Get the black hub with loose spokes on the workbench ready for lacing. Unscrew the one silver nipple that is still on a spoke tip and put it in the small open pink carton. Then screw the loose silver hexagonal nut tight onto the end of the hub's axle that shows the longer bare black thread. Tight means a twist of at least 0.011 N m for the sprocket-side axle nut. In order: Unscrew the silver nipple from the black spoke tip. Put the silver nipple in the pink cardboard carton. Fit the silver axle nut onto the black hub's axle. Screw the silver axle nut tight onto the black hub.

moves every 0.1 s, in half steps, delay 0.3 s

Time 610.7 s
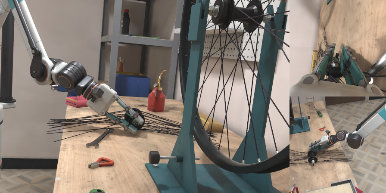C509 R497561490587548489451587494023e375449535

R500496500501500506500
R500496500497500524500
R500494500494498546500
R502492502493500568500
R503492503489500586500
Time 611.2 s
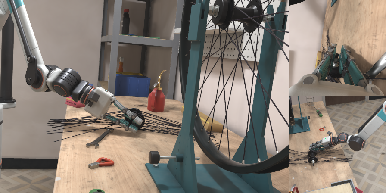C509 R497561489589544490456589495016e376450534

R505494503486500597500
R508494502488502598500
R508496502489502586500
R506496501489502575500
R503496503490502570500
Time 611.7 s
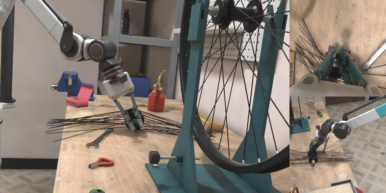C509 R497560490541590485409539488014e376448542

R503498503492500562500
R504500501494500554500
R502500500496500544500
R500502500497500532510
R498500502498500518509
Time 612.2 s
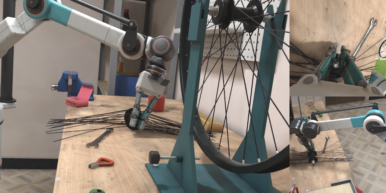C509 R499560490476594476405472489014e404475540

R498500502
hold
hold
hold
hold
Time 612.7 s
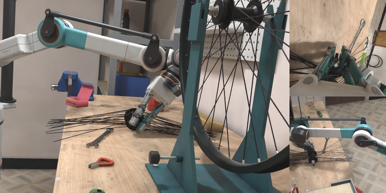C509 R500560490448581473418444490018e416495540

hold
R496496499502500480500
R494494499505500458500
R488490499507500450500
R492492500508500444500
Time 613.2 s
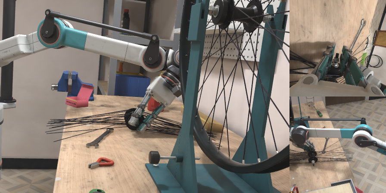C509 R500560490448581473418444490023e416495540

R494496499508500436500
R492494498508502430500
R490496498509500422500
R490500498513498407500
R490500498513500396500
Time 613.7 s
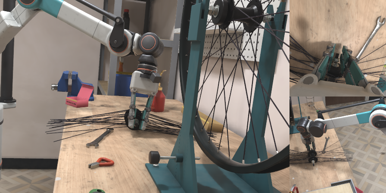C509 R499560490498598479401495488023e395463541

R488498497512500402500
R490498498512500412500
R493500496509500432500
R495500497506500454477
R498500500503500476500
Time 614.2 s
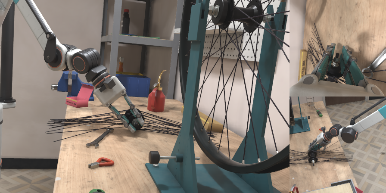C509 R497561490574566488433574492023e372446540

hold
hold
R498496500500500500500
hold
R498496500500500502500
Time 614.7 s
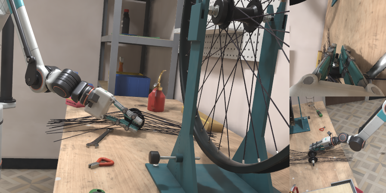C509 R497561490590541490458591495016e377451533

R498496500498500516500
R498494500496500536500
R502492502493500560500
R503492503491500578500
R503492503489500592500
R506492501488500600500
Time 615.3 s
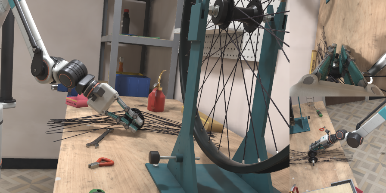C509 R497561490580559489440580493016e374448536

R508492502487502593500
R506494501488502579500
R503496503490502572500
R503498503494500564500
R503500503495500558500
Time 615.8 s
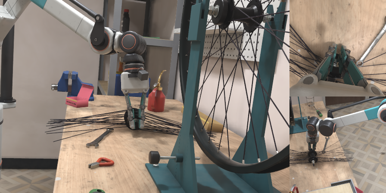C509 R499560490507598480401504488014e385454542

R502500500495500550500
R502500502496500538500
R500500502497500522510
R498500502500500510509
R498500502
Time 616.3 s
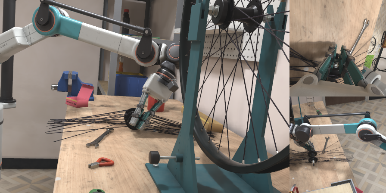C509 R500560490454585473414450490014e411485540

hold
R498500500502500490500
R496498499505500470500
R492494498506500456500
R492492498507500452500
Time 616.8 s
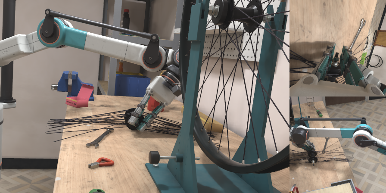C509 R500560490448581473418444490023e416495540

R494494499506500444500
R494496499509500434500
R490494500510500430500
R490496498510500418500
R490500498512500400500
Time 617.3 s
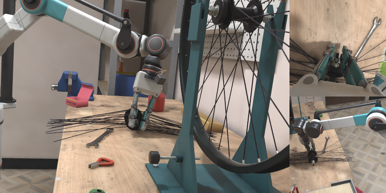C509 R499560490489597478402486488023e399467541

R488500499513500396500
R490498498511500404500
R493500496510500418500
R493500496507500440500
R495500497504500462477
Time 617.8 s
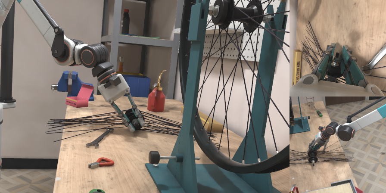C509 R497561490560579487420559491023e373446541

R498500500502500482500
R498498500
hold
hold
hold
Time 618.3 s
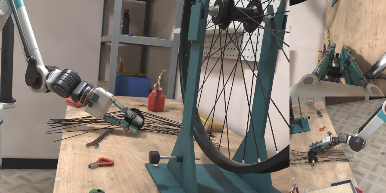C509 R496561490590541490458591495020e377451534

R498496502499500504500
R498494502497500522500
R500494502496498544500
R502492502493500566500
R503492503489500584500
R506492501487500595500
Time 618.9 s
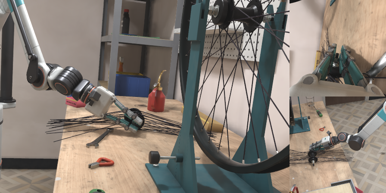C509 R497561490587548489451587494016e375449535

R506492501488502600500
R506492501488502590500
R506494501489502577500
R504496501490502570500
R504496501492500562500
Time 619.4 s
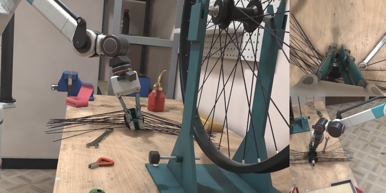C509 R498560490525595483404524488014e381451542

R504498501494500556500
R502498502496502546500
R500500502496502534510
R498498502498500520509
hold
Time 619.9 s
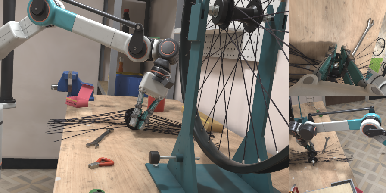C509 R500560490463589474409459489014e408480540

hold
hold
hold
R497498497502500480500
R495498497505500458500
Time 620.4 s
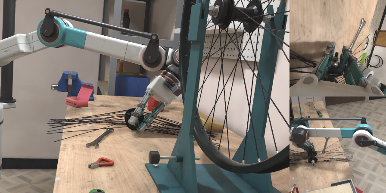C509 R500560491448581473418444490023e416494540

R492494498507500450500
R494494499506500446500
R494496499508500438500
R492496500510500430500
R490496498509500422500
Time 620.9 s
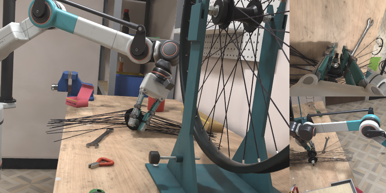C509 R500560490465590475408462489023e405476540

R490498498511500406500
R488498499513500396500
R488498499514500401500
R492500498512500412500
R493500496507500432500
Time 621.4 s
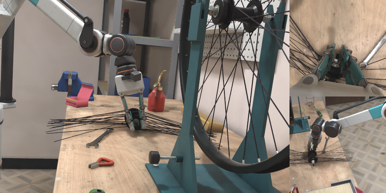C509 R499561490538591483407536489023e378449542

R495500497504500454477
R496498499503500476500
hold
hold
R498498500
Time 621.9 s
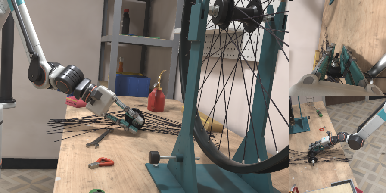C509 R497561490588547489452588494023e376450534

hold
R498498500500500502500
R498496500498500518500
R500496500496500536500
R502494500493500560500
R502492500490500580500
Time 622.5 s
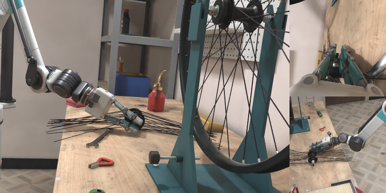C509 R497561490590542490458590495016e377451534

R503492503488500591500
R505492503488502600500
R508494502488502591500
R508494502488502579500
R503496503490502572500
